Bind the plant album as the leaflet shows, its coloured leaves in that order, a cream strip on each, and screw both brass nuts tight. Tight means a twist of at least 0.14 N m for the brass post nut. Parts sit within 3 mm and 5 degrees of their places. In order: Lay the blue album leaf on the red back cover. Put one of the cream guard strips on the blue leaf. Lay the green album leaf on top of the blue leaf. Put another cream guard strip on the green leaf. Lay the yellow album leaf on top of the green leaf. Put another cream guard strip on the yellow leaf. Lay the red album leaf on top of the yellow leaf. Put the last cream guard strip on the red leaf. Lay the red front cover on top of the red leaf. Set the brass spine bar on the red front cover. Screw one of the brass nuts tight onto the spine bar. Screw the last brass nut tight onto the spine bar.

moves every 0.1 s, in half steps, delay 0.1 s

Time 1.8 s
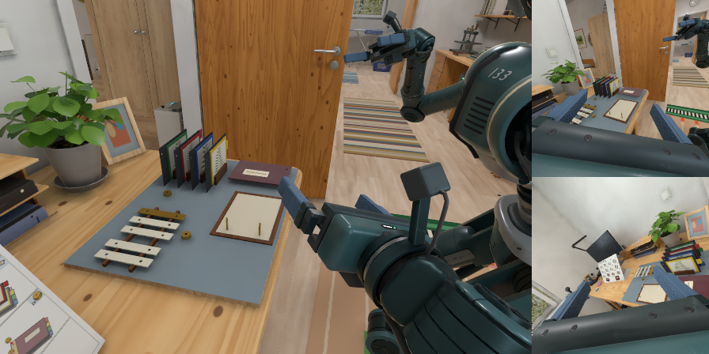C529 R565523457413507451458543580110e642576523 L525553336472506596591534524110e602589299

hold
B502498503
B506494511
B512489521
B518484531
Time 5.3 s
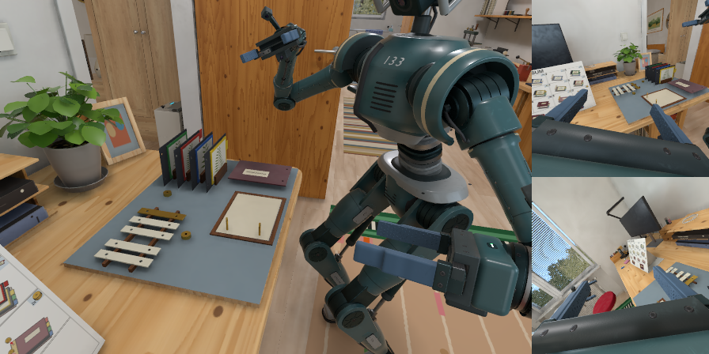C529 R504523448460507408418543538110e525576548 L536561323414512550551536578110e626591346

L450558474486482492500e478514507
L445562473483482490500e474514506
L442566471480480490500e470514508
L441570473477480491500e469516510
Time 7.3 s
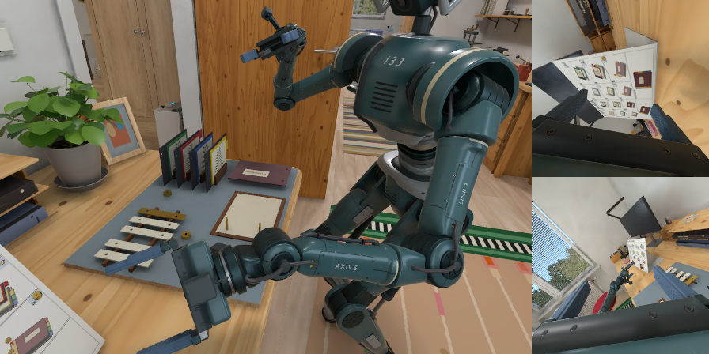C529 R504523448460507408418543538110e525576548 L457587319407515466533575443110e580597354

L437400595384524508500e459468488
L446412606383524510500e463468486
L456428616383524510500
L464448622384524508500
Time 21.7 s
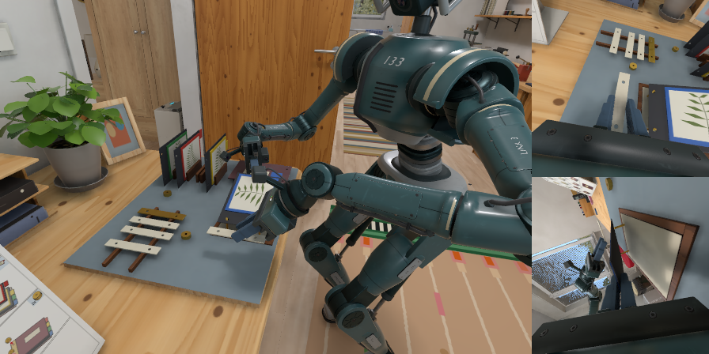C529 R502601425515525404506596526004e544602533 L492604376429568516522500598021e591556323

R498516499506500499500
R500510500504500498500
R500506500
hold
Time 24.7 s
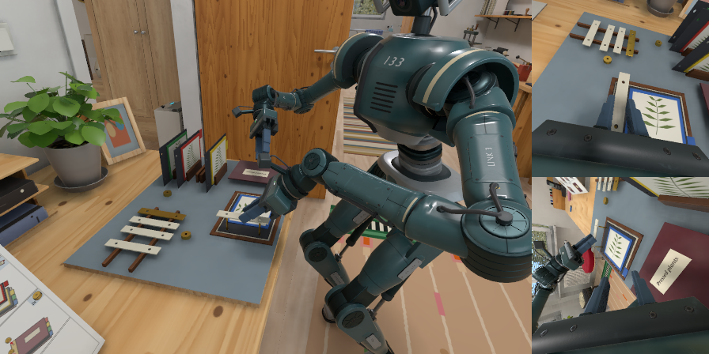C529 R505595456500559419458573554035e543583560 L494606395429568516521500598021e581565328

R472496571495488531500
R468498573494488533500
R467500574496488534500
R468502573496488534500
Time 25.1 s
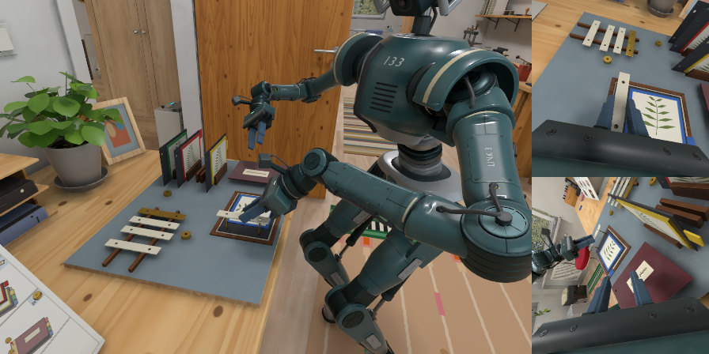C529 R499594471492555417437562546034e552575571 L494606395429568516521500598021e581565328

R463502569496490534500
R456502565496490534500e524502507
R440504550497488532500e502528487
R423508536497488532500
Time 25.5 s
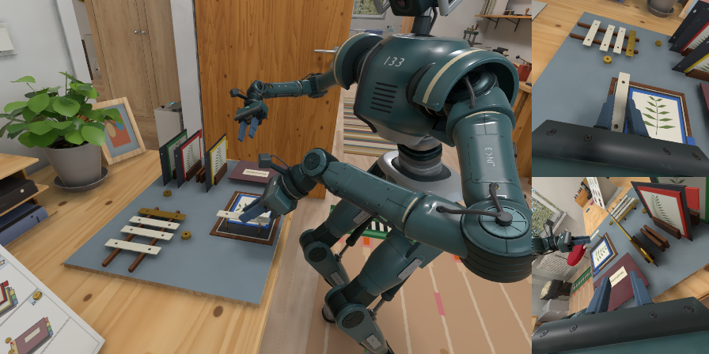C529 R489595486486549414419545539034e559571576 L495606395429568516521500598021e581565328

R408508523497488532500
R401510518497490532500
R398510516497490532500
R398510516497490532500
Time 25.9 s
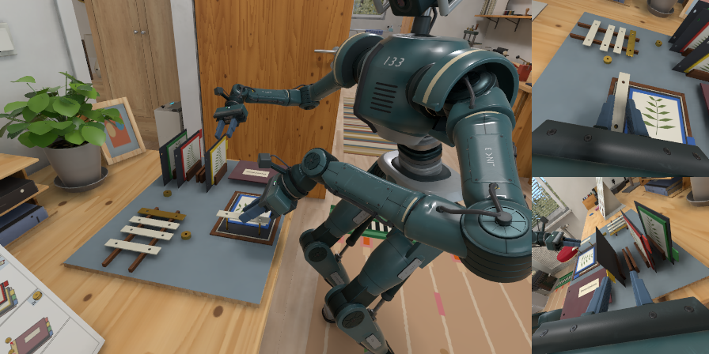C529 R468596492482542411408524530034e551581567 L494606395429568515521500598021e581565328

R402510514497490532500
R410510512496490529500
R433506508499494522500
R459504505501498513500
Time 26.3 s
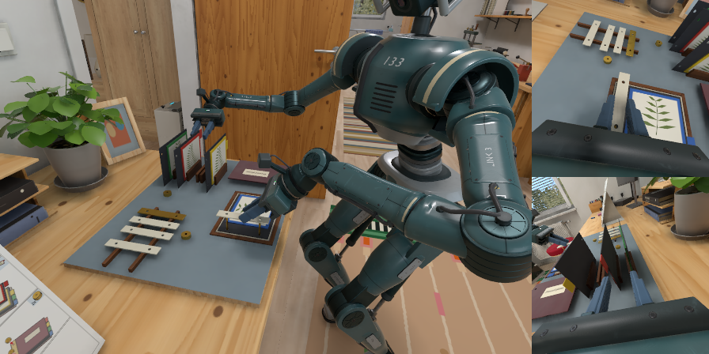C529 R448598495481535408402504521034e535583553 L494606395429568515521500598021e581565328

R480502503500500507500
R493502503500500503500
R499500502
hold
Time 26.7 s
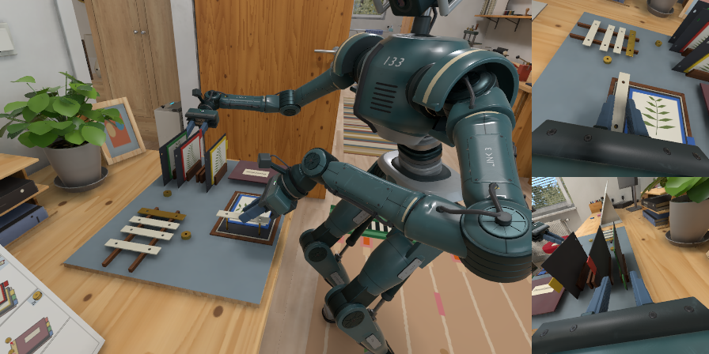C529 R444598495480534408402499521034e530582549 L494606395429568516521500598021e581565328

hold
R499504494 L500502500
R497506488 L500504500
R493508478 L500508500
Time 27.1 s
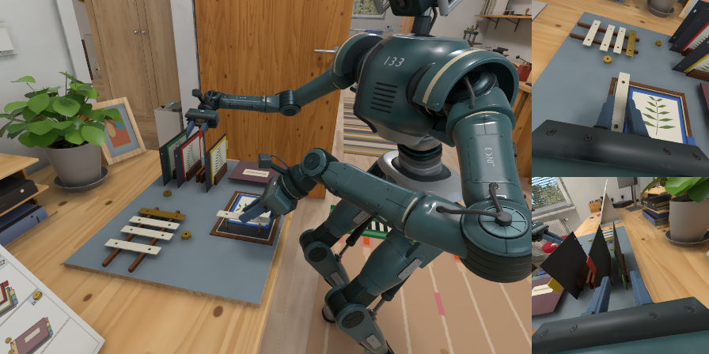C529 R444599494480534408402499521034e530582549 L494606395429568515521500598021e581565328

R490512469 L500510500502502501500
R491514464 L500512500
R492514463 L501514498
R493514465 L502516501
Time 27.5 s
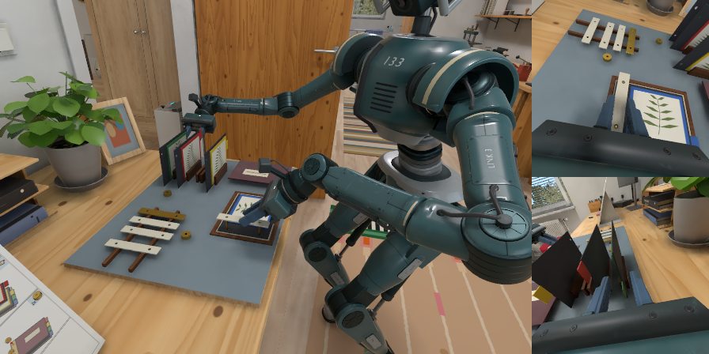C529 R442601487480534408402499521034e528583545 L494609395428568517522499598021e582566328

R493512468 L502520501
R495508477 L500522500
R498504486500502500466 L500522500
R497502493 L500518500
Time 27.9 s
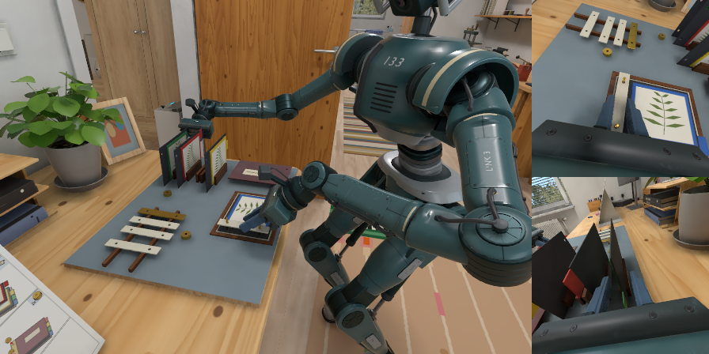C529 R441604481480534408402499521033e527584541 L495613395428568517522499598021e583568329

L500512500500500500510
L500504500500500500508
hold
hold
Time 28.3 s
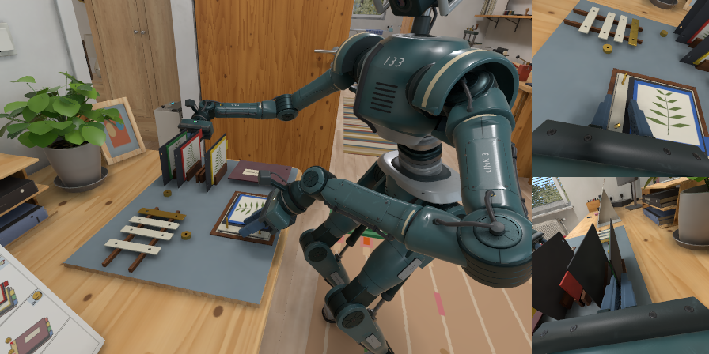C529 R440604481479534408402499522005e527584541 L495615395428568517522499598029e583569330

hold
hold
R502492501 L500490500
R500482500 L500478500
R500462500 L496464499e492480494
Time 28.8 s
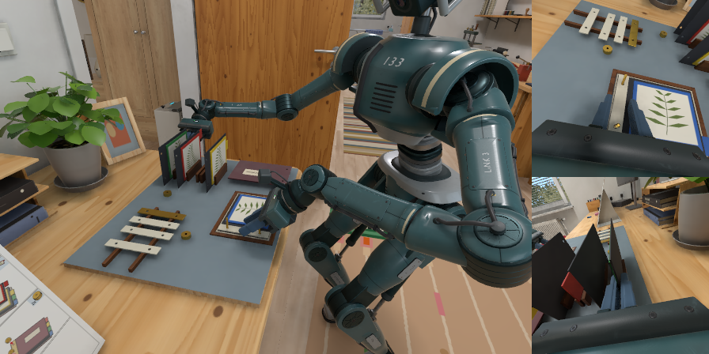C529 R440603481479534408402499522004e527584541 L495614395428568517522499598029e583569329

R500444500 L488454496e486476495
R500426500 L465462490e478480499
R500410500 L441476483
R498402499 L417492475
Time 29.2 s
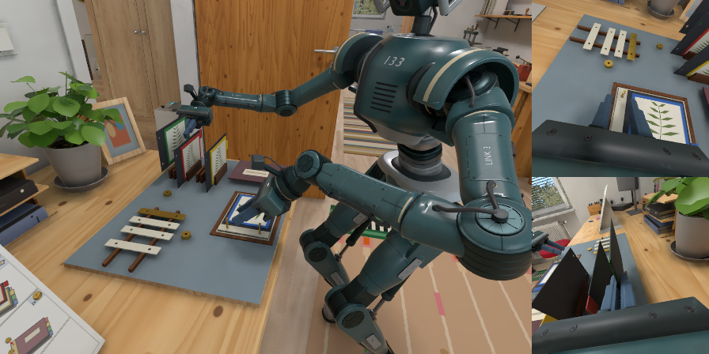C529 R441589481479534408402499522004e526581544 L489606393428568517522499598029e580565329

R498406499 L405500471
R498426499 L399504470
R499452502 L399504470
R500478500 L399504470497500500500e440492533
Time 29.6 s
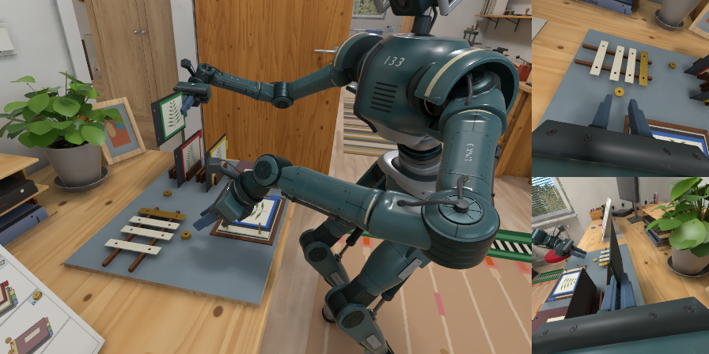C529 R440571481480535408402499522004e523574546 L468606387429568517522499598029e570565333

R500492500 L400504468e436488538
L402504469
L409506472500498500500
L432504478
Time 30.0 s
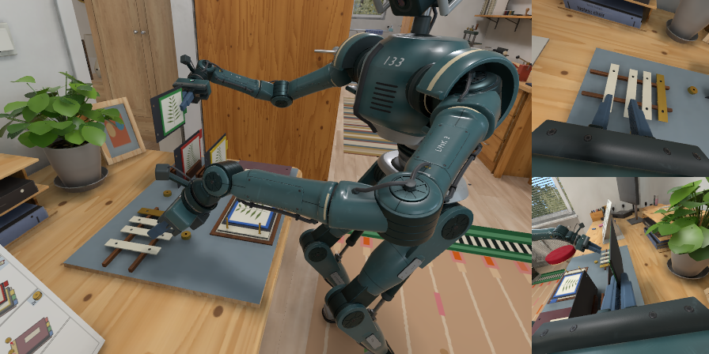C529 R440569481480534408402499522004e522573547 L446607380429568517522500598029e556563342

L456502486
L480502493
hold
hold
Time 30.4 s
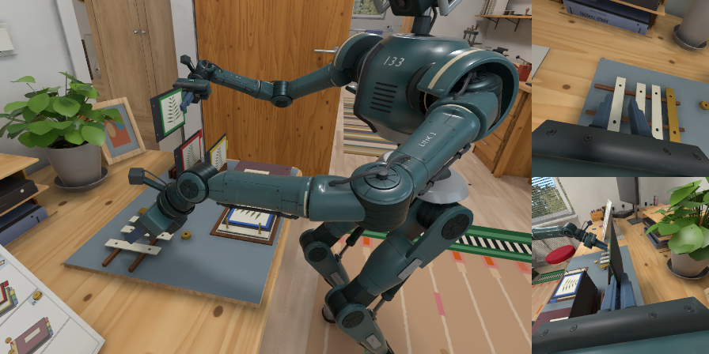C529 R440569481480534408402499521004e522573547 L438607378429568516522499598029e549562349

R510500497498500496500 L498504499
R521502491498500489500 L496510499
R536502484500502480500e516514509 L493516503500498500500
R549502476497504473500 L490522503
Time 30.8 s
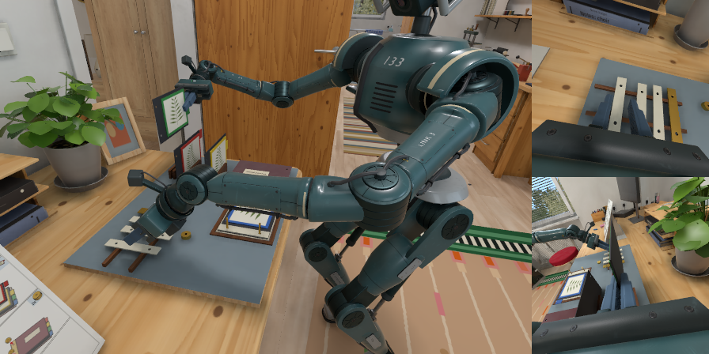C529 R444570479481535408403505522004e523574547 L437608378429568516521500598029e548563349

R557500472496504468500 L493524503500498500500
R563502471497504466500 L494522501
R564502472497504466500 L497520500
R563502471496504465500 L500516500
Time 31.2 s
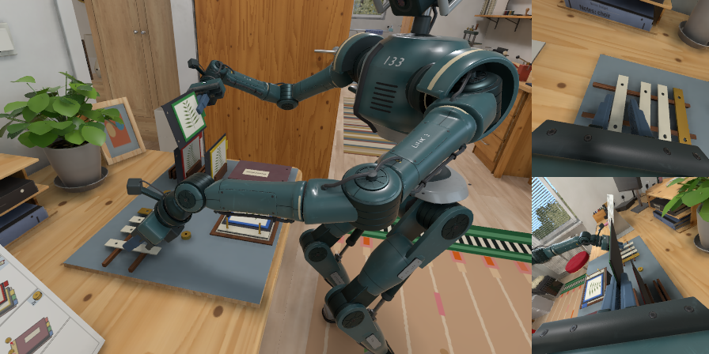C529 R457570473487537408408529525004e528577551 L435613379429568515520499598029e547565352

R563500471496504465500 L500510500
R563500471496504465500 L500506500
R563502471497504466500
R563500471497504466500 L500500500500500500471
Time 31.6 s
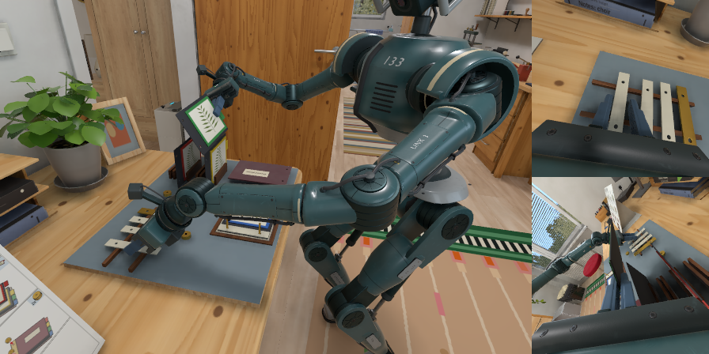C529 R471570467493537407420553527004e533578556 L436616378429568515520499598029e547566353

R563500471496504465500 L500500500
R563502471496504465500
R561502470496504468500
R559504469497504466500 L500498500
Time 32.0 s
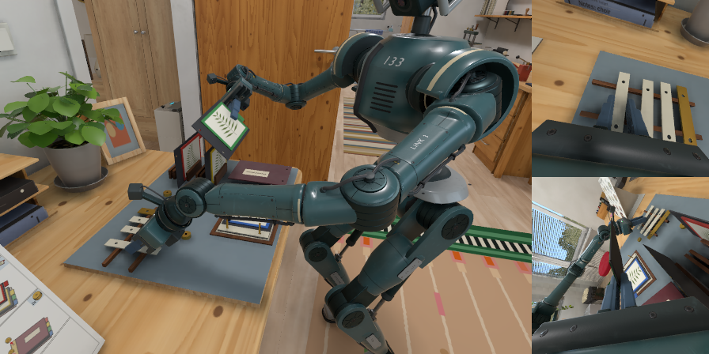C529 R485571460500536407438573528004e536579559 L436616378429568515520499598021e547566353

R551512463496506465500 L500490500
R543524457496506465500 L500480500
R533536450496504465500 L506466499
R524544446497504466500 L514454498
